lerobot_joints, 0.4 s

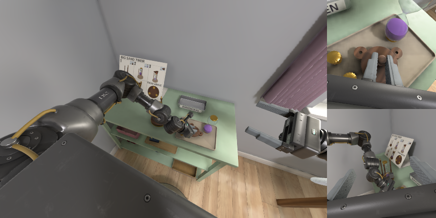R joints 33 45 -7 137 -54 10 -99, 427 -134 1184, 25 97 -7, 97 -24 8, 110. L joints 77 24 -120 110 -6 -45 -82, 528 18 845, 55 -51 -66, -67 -74 0, 16. Torso joints 757. Camera 120 34 1450, 59 29 -75, 44 -90 0
{"right_j1.pos": 32.6, "right_j2.pos": 45.2, "right_j3.pos": -6.6, "right_j4.pos": 137.4, "right_j5.pos": -53.7, "right_j6.pos": 10.2, "right_j7.pos": -98.8, "right_grip.pos": 100, "left_j1.pos": 76.6, "left_j2.pos": 23.9, "left_j3.pos": -119.9, "left_j4.pos": 109.5, "left_j5.pos": -6.0, "left_j6.pos": -44.7, "left_j7.pos": -81.7, "left_grip.pos": 15, "t1.pos": 757.2}

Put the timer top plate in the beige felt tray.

{"right_j1.pos": 32.7, "right_j2.pos": 45.2, "right_j3.pos": -6.6, "right_j4.pos": 137.4, "right_j5.pos": -53.7, "right_j6.pos": 10.2, "right_j7.pos": -98.8, "right_grip.pos": 100, "left_j1.pos": 75.7, "left_j2.pos": 23.9, "left_j3.pos": -120.3, "left_j4.pos": 108.7, "left_j5.pos": -4.6, "left_j6.pos": -44.3, "left_j7.pos": -83.1, "left_grip.pos": 0, "t1.pos": 757.0}
